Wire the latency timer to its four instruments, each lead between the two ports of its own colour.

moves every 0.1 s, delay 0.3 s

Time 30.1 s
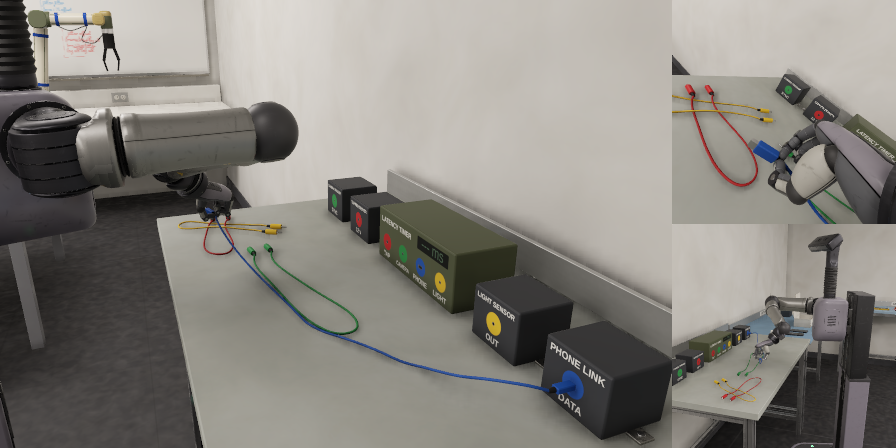C520 R437593527488594530586495551000t514530590i516543591m506538553r492535547e475532450

R545501473488528523500
R545501472490529524500e507507462
R546501472493529525500e507510459
R546501472495530526500
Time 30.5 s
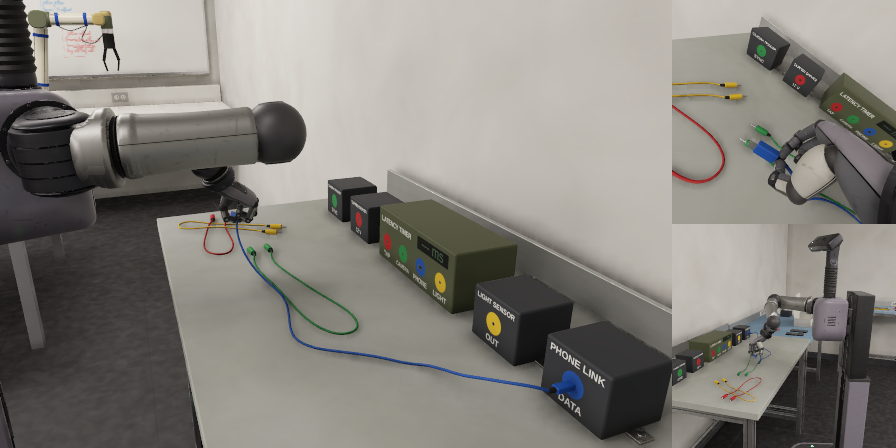C520 R451593518474594520595521523000t514530590i516543591m506538553r492535547e478532439

R546502471498530527500
R545502471500531527500
R544502470504531526500
R544502470506532525500
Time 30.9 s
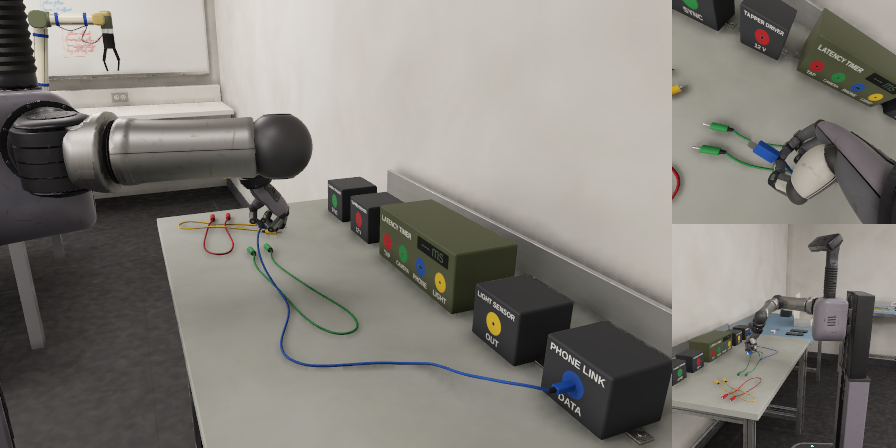C520 R465593509455586525587548490000t514530590i516543591m506538553r492535547e480535425

R544503470509532524500
R543503469511533524500
R543503469513533523500
R542503469515534522500
